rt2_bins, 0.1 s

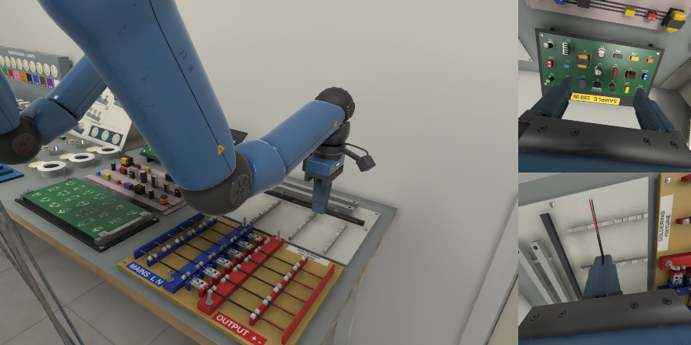R 562 -253 864, 1 0 -100, -100 -4 -1, 2. L 551 239 985, 50 3 -87, -1 100 3, 94. Base. Camera -61 -505 1223, 76 51 -40, 58 -82 5

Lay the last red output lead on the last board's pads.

0 111 128 128 128 128 128 254 128 128 128 128 128 128 0 128 128 128
